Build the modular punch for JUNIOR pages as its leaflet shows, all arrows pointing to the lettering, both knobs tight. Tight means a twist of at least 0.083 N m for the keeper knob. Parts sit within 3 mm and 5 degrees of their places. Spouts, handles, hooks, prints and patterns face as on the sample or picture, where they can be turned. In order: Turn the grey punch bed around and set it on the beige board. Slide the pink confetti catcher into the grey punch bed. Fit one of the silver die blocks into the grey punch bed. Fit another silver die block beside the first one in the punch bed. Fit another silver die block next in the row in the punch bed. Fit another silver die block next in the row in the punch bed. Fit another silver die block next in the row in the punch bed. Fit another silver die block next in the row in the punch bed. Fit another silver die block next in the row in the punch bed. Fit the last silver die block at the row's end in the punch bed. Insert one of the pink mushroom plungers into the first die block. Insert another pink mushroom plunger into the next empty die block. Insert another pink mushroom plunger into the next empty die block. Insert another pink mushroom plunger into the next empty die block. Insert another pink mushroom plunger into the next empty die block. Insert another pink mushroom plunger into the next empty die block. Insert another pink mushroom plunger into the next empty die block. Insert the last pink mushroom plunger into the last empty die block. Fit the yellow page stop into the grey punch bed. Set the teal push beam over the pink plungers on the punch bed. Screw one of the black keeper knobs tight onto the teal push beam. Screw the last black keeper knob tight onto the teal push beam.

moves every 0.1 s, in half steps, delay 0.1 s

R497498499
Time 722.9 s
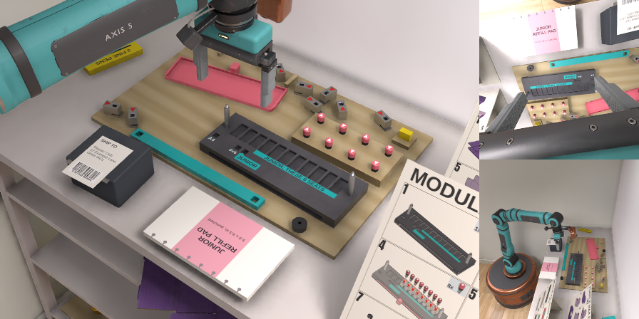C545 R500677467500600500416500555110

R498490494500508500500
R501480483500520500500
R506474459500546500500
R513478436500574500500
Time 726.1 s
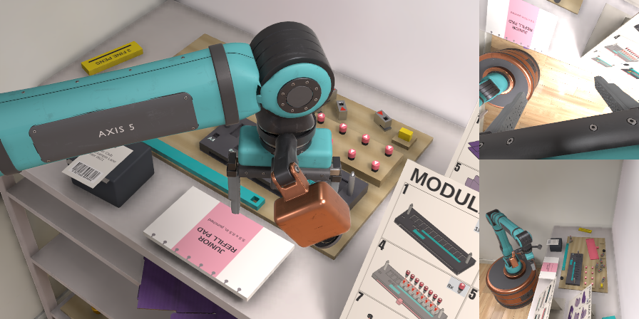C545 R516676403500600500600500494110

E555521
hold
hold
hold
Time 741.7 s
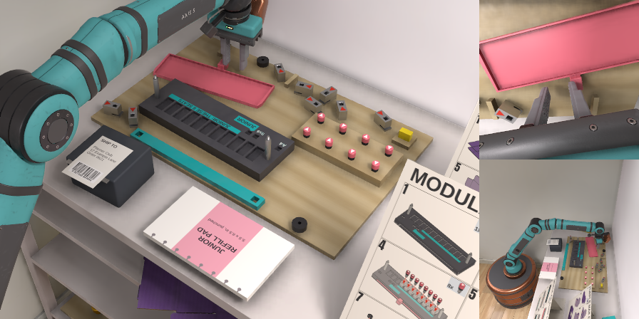C545 R499740566499600502410498544031

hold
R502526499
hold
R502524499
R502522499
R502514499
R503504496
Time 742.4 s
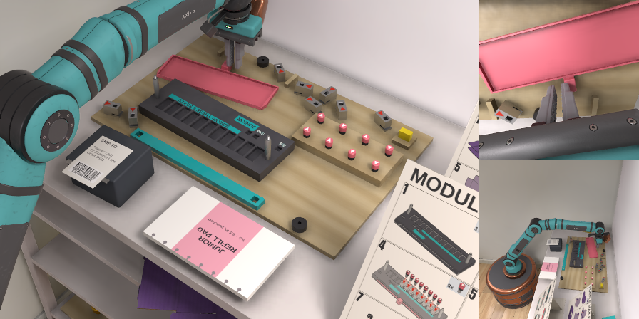C545 R499740566499600501410498544010

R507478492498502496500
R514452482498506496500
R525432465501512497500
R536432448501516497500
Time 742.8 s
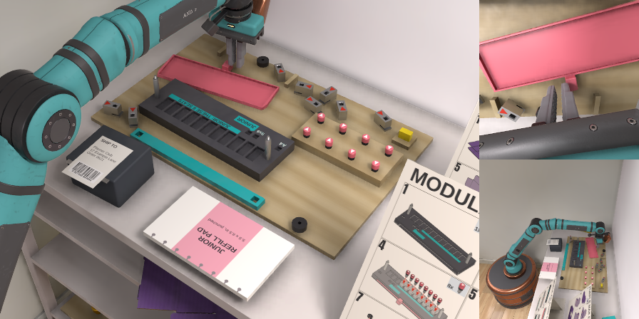C545 R501738565499600500411499545009

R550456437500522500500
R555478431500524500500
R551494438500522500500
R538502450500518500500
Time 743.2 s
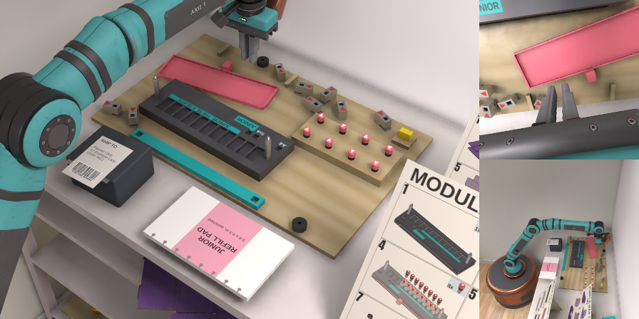C545 R507730557500600500416500554009

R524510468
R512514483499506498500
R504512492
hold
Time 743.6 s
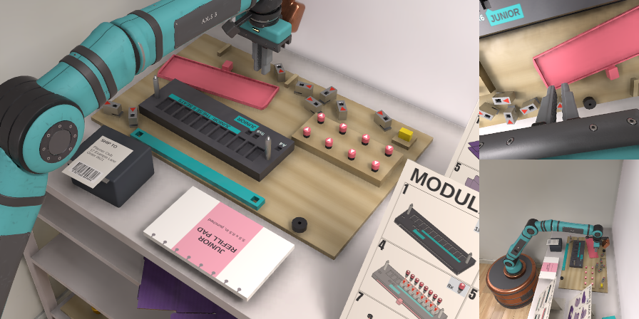C545 R514731548500600500422499563009

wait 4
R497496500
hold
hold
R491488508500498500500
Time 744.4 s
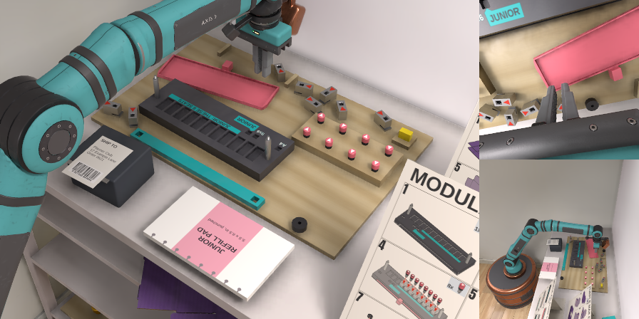C545 R514732548500600500422500563009

R480482516500494500522
R464482535500488500500
R448488551500484500500
R431494568500480500500
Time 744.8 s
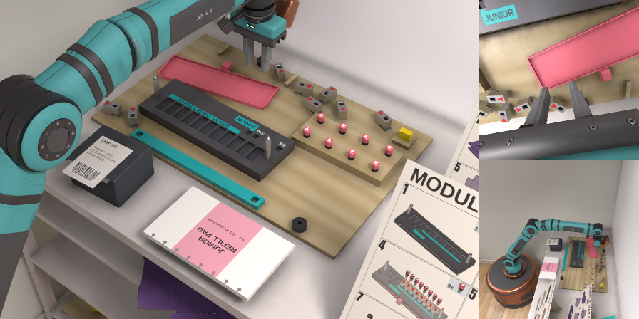C545 R511730552500600500419500559031

R423498575500476500500
R429506567500478500500
R445516552500484500500
R468520532501490502500
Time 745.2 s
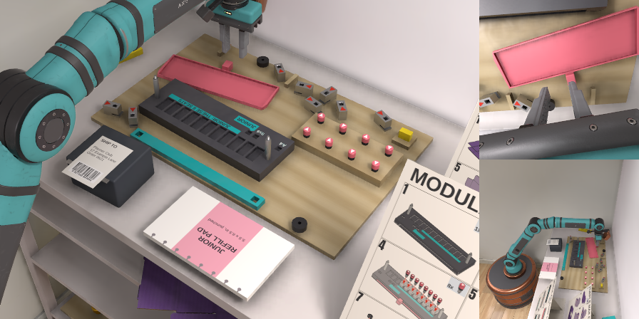C545 R498731564500600500412500548031

R483518516
R494512505
hold
hold
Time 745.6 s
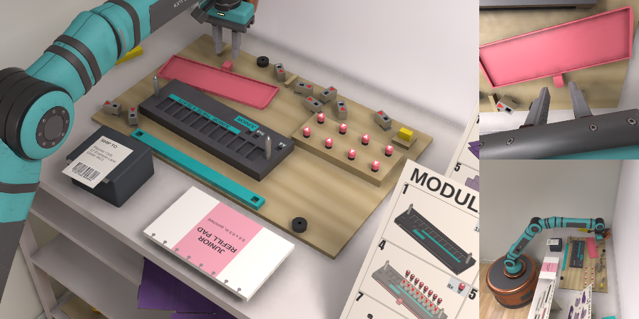C545 R495734568500600500411500545031

hold
R499504498502498499500
R498514496
R498526496
R499534498
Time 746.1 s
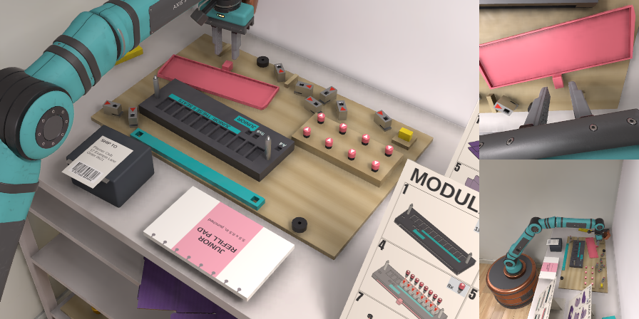C545 R495735568500600501410500545031

R499534498
R499532498
R499524498
R499516498
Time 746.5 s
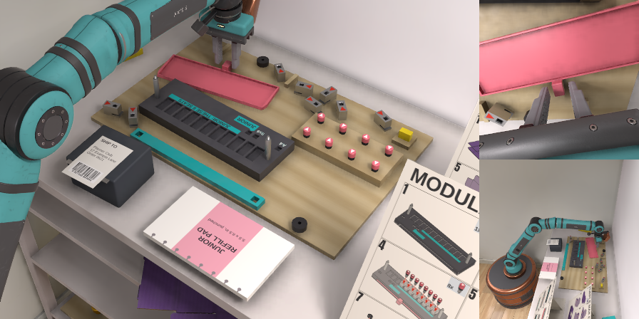C545 R495742568500600501410500544031

hold
R499502498
hold
R499498498499500498479
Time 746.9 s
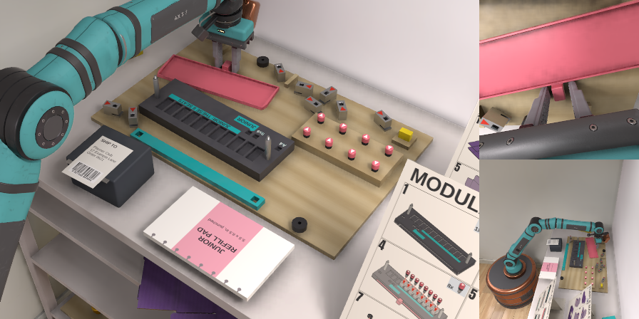C545 R495744568500600501410500544031

hold
R499496498
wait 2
R499494498500500500493
R499488498
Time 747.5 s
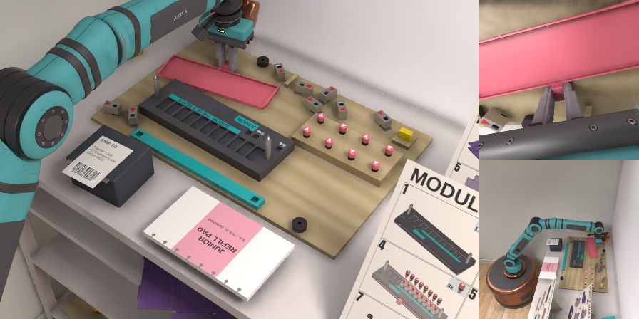C545 R495744568500600500410500544016

R499482498
R500468496
R506450490500502500500
R515436481500506500500
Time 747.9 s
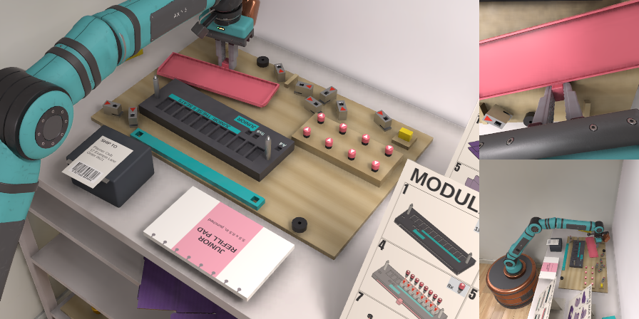C545 R495743568500600500410500544016

R529434468500510500500
R542446456500514500500
R555462441500518500500
R561478433500520500500
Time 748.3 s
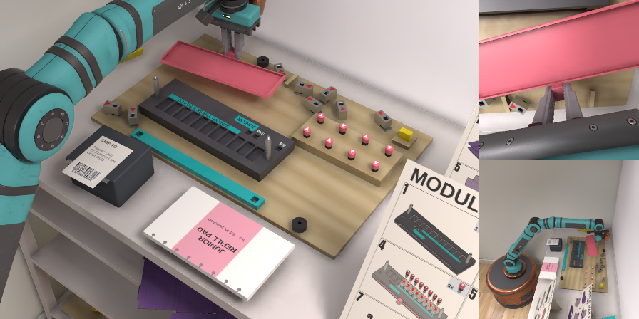C545 R500731563500600500413500549016

R558490434500520500500
R552498445500518500500
R541504457500514500500
R527508470
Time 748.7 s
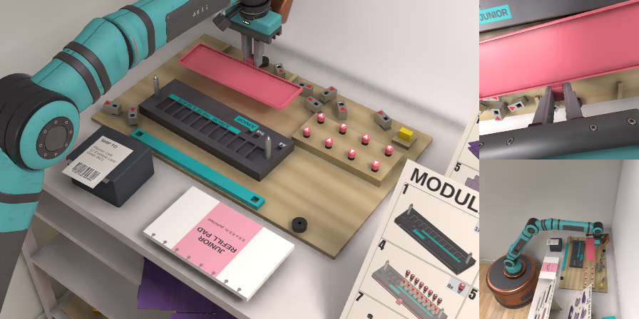C545 R510729552500600501420500559016

R514512482499504498500
R505512491
hold
hold
